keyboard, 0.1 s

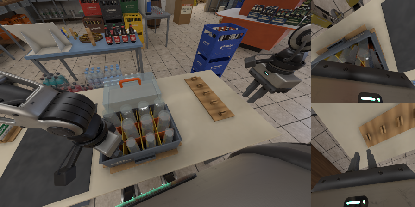R 359 290 273, 0 100 1, -4 -1 100, 22. L -146 359 102, 0 100 1, -91 0 42, 32. Base. Head -19 50. Camera 462, 0 77 64, 100 0 0

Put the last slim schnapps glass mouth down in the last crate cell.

L> f1 z10
